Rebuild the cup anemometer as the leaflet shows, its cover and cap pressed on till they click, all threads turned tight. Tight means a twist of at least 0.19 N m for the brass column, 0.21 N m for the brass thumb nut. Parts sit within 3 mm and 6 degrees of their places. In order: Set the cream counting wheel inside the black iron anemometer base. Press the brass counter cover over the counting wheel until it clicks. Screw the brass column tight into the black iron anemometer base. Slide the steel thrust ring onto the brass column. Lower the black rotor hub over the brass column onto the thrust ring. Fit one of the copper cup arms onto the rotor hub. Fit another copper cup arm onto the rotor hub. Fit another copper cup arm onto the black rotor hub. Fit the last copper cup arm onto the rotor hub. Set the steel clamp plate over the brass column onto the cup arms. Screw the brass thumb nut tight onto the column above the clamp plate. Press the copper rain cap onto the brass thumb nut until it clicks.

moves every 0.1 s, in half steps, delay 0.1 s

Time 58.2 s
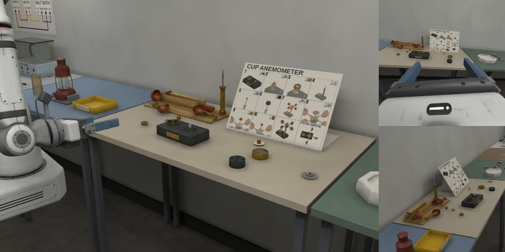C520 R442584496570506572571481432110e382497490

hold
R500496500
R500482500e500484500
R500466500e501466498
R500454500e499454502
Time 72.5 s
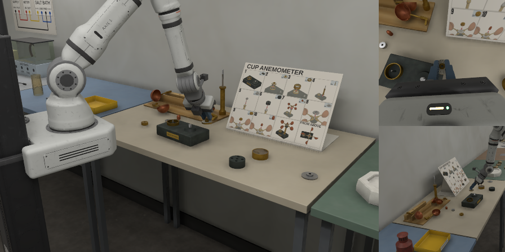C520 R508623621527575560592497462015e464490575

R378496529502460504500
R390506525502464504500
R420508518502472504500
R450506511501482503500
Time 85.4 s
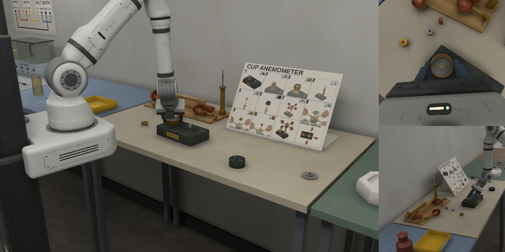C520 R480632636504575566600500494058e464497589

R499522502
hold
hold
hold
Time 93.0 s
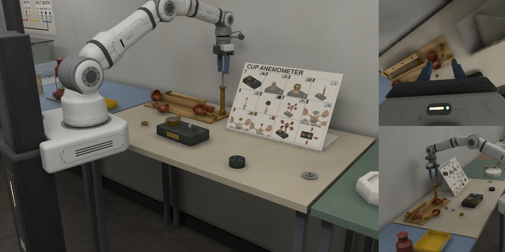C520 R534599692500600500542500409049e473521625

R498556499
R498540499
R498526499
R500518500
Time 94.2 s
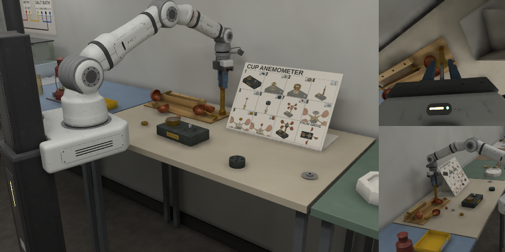C520 R534612692500600500541500409031e475525627

hold
hold
hold
hold
hold
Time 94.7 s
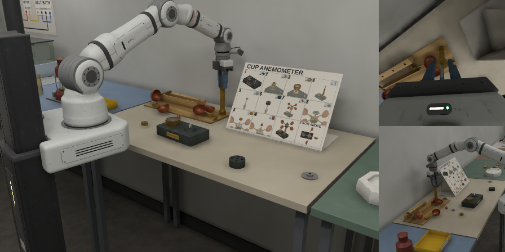C520 R534612692500600500541500409031e474525627

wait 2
R498476499
R498456496
R486448477499500502500
R472454451498502503500
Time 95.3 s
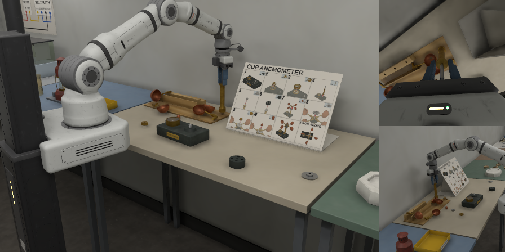C520 R534607691500600499542500409031e474523626

R456462420494502506500
R443468400493504507500
R435474390496504507500
R434474387497506505500
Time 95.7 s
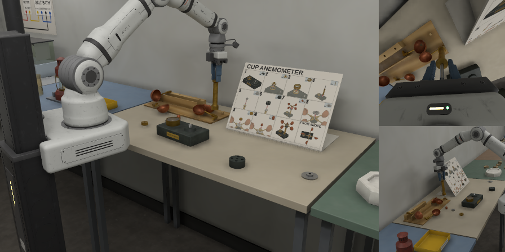C520 R524600673496600496539498408031e468506617

R433474385499506502500
R434476387500506500500
R434476387501508498500
R436476388502508497500
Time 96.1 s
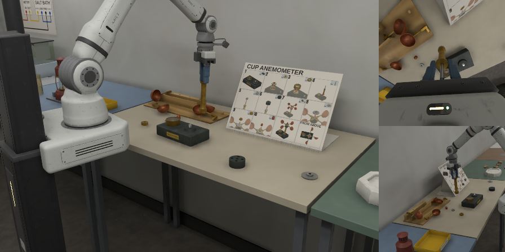C520 R510595649495600496535498407031e458487602

R440476393503508495500
R445478404503508495500
R458484431502506497500
R475490458501504498500
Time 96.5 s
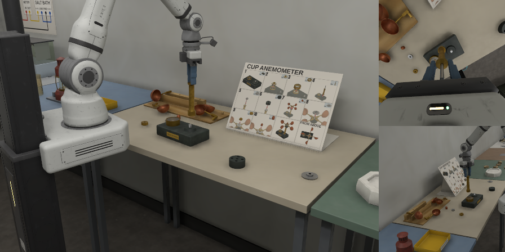C520 R497591626499600500529500404031e441473583

R488494478
R495496490501502498500
R496496495
hold
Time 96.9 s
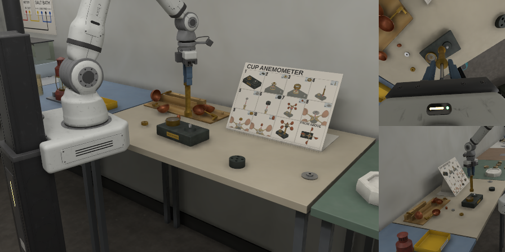C520 R495591623500600500528500404031e439472581

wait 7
R500498500
hold
hold
R504508486
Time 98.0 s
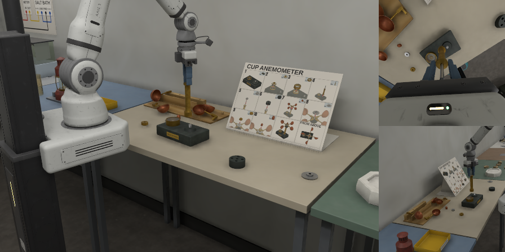C520 R495591623500600500528500404031e439472581

R507518474
R509522468
R507520474
R503516483
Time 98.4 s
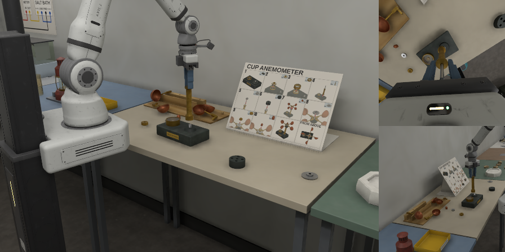C520 R497595618500600500528500404031e441472580

R502512494
R498510499
R498508499
R500504500
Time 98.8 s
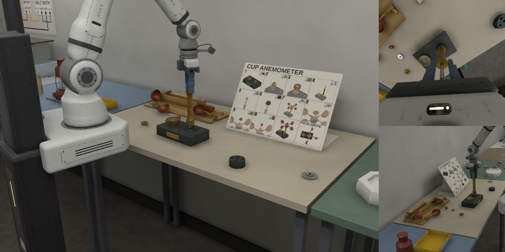C520 R497597617500600500528500404031e443473581

hold
hold
hold
R498504499
R498508499500508500500
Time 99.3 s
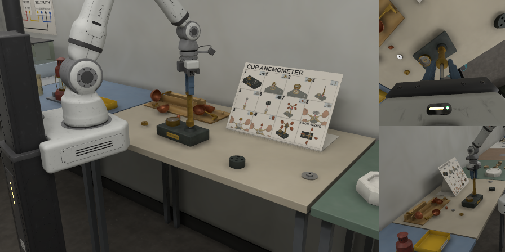C520 R497598617500600500528500404031e443473581

R498506499500548500500
R498502499500594500500
R498502499500616500500
R498502499500620500500
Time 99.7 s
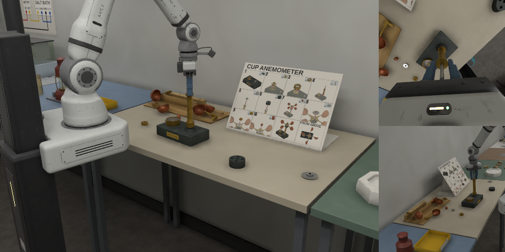C520 R497599617500600500493500400031e444474581

R498502499500622500500
R498502499500622500500
R500502500501620498500
R500502500501620498500
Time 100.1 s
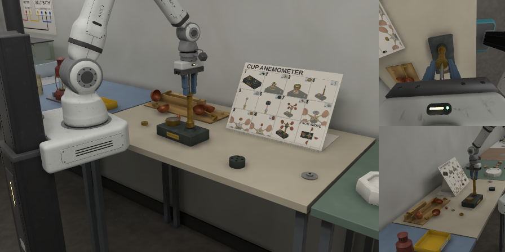C520 R497599616500600500412500452031e444474581

R500502500501622498500
R500502500501622498500
R500502500501620498500
R500502500501620498500
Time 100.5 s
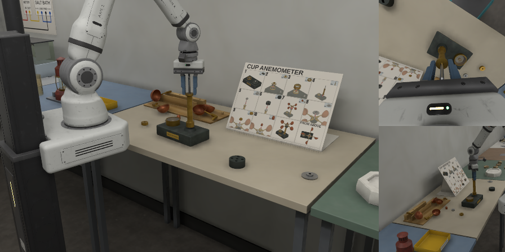C520 R497599616500600499404500528031e444474581

R500502500501622498500
R500502500499622497500
R500502500499622497500
R500502500499622497500
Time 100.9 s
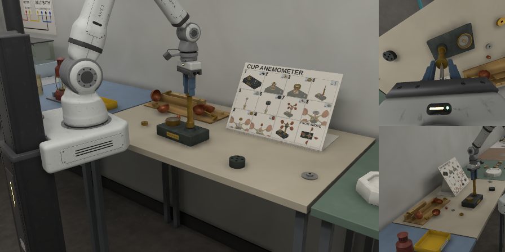C520 R497599617499600500461500592031e444474581

R500502500499620497500
R500500500498620499500
R501500498500622500500
R501500498501622498500
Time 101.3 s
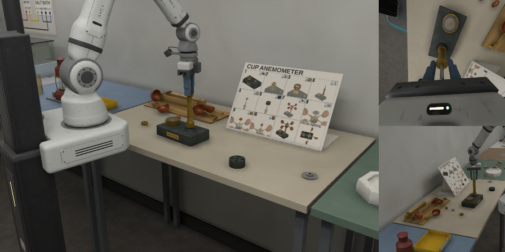C520 R497600617500600500547500588031e444474581

R501500498498622499500
R501500498499620497500
R501500498499620497500
R501500498501622498500
